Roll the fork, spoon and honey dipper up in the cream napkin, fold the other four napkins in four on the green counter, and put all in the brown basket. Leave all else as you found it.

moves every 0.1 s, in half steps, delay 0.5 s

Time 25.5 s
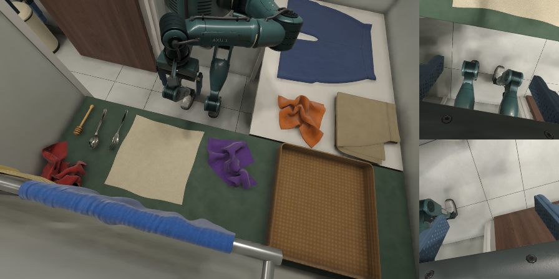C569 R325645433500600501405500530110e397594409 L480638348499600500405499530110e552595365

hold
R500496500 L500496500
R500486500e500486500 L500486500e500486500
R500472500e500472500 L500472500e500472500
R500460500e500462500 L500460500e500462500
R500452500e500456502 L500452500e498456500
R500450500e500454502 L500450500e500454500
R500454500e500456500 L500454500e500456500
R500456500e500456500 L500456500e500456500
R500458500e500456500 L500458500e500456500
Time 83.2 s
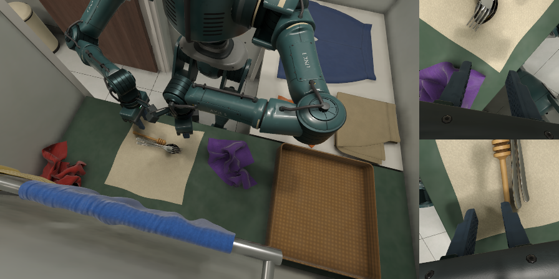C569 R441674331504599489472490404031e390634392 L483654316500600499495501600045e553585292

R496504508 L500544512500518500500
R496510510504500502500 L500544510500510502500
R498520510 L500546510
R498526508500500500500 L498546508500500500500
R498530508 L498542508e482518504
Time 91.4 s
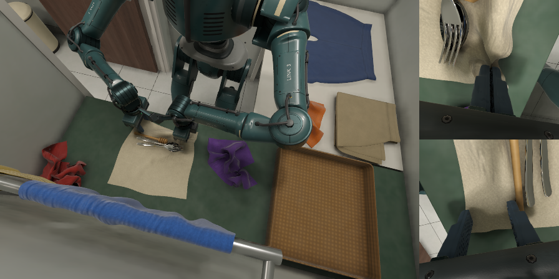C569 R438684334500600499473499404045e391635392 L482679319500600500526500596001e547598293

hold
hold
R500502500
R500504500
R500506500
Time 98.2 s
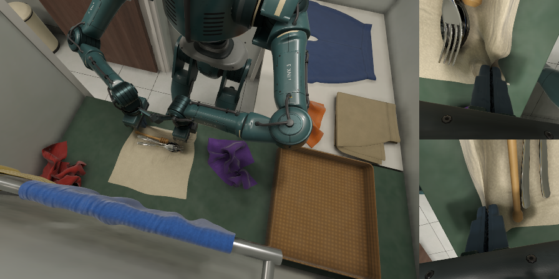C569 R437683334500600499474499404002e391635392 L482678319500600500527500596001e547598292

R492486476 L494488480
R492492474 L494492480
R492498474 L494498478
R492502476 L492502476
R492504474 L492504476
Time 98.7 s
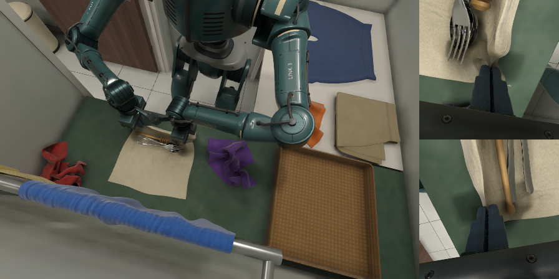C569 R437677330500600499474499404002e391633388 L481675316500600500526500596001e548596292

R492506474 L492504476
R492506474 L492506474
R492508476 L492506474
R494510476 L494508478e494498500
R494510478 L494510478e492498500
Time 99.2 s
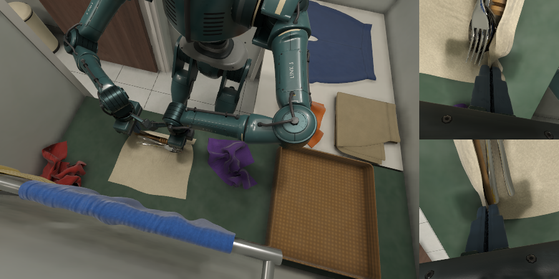C569 R434677323500600500474500404002e392632384 L479674310500600500526500596001e548595292

R494512478 L494512478
R492514480 L492514480
R494514482 L494514482
R496514484 L496514484
R498510488 L496512486
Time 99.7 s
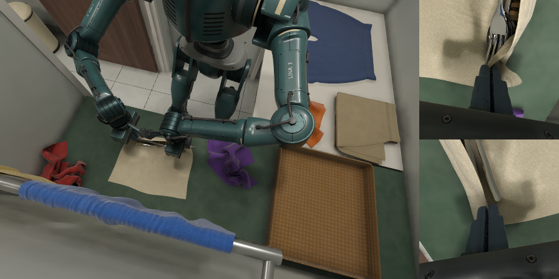C569 R432679316500600500474500403002e394631380 L477676303500600500526500596001e546596292

R498508492 L498508490
L498504496
hold
hold
hold
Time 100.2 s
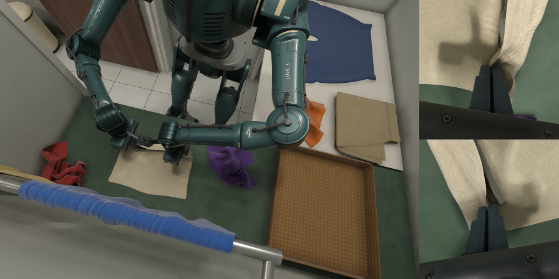C569 R431682312500600500474500404002e396631378 L475680298500600500526500596001e545598293

R498500500
R498500496 L500500498
R498498490 L498500494
R496498486 L496500490
R494498482 L496500490
R494498482502500500500 L496500488
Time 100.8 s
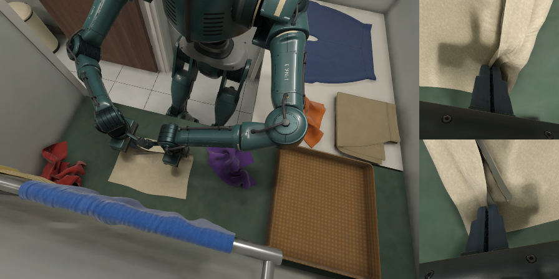C569 R431683311500600500474499403002e396632378 L475680298500600500526500596001e545598293

R496498482 L496502488
R496504482 L496506488
R494510484 L496510486
R496514488 L498514488
R498516492 L498516492
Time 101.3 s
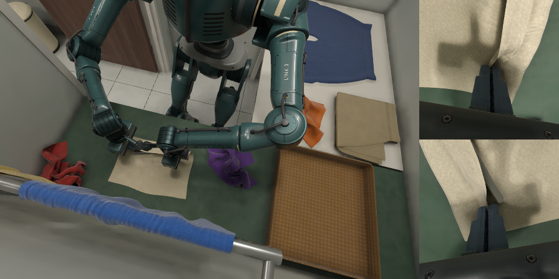C569 R430683308500600500474500404002e398630375 L474680295500600500526500596001e544598293

R500514498 L500514498
R502510506 L500512502
R502506510 L500508504
R502506508 L502506504
R502504504
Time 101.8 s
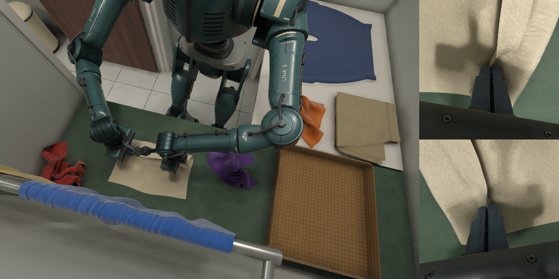C569 R429685304500600501474501404002e400630372 L473683292500600500526500596001e543600293

hold
L500500500
hold
hold
hold
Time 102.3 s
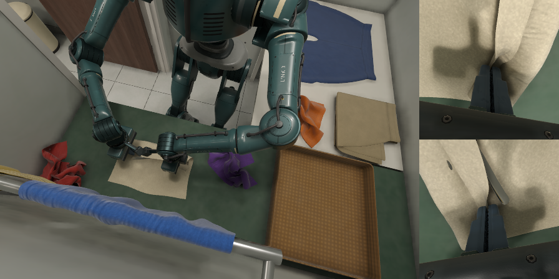C569 R429687305500600501474500404002e400631374 L474685293500600500526500596001e543601293

R500494500
R500488500
R500482498498500498500
R498482496
R498484494
R498490490
R496494484
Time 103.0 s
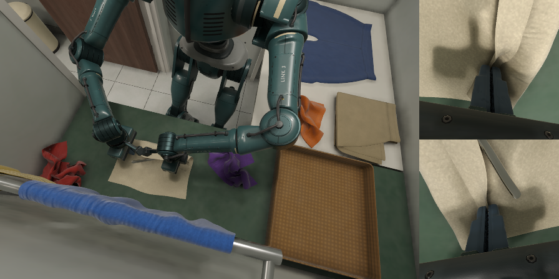C569 R429686305500600500474500404002e399631374 L474685293500600500526500596001e543601293

R496494480
R496496478
R494498478
R494502480
R496504480
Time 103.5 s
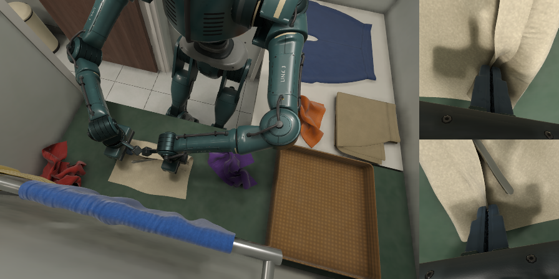C569 R428682303501600500474500403002e399629372 L474685293500600500526500596001e543601293

R496504482
R496504486
R498506490
R498504492
hold
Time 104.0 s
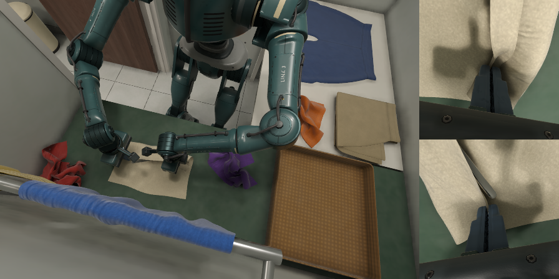C569 R427682297501600500474500404002e402628368 L474685293500600500526500596001e543601293

R500500498
hold
hold
hold
hold
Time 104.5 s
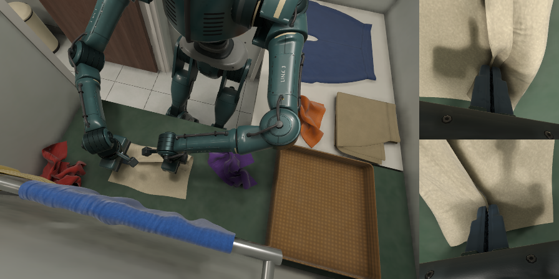C569 R427683295501600500474500404002e403627366 L474685293500600500526500596001e543601293

R500500496
R502500490
R504500484
R506502482500502502500
R506504482
R506504486
